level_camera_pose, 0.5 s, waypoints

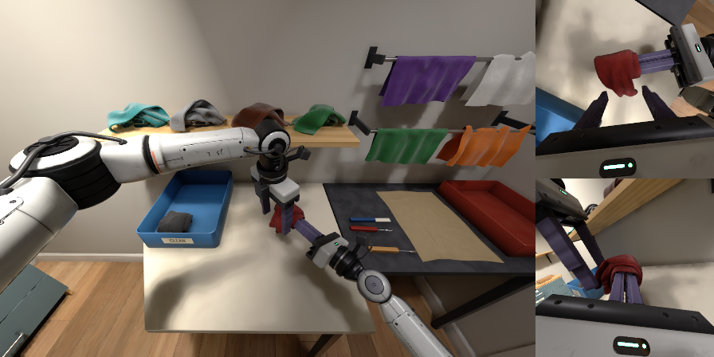R 71 432 368, -63 0 78, 68 49 55, 4. L 23 409 336, 7 100 5, 60 0 -80, 80. Base. Head 0 38. Camera 576, 0 61 79, 100 0 0
R518608342437500578568549555004 L506602334507600505560500420080 B500500500 E500500

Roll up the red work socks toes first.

L504601333507600505560500420096
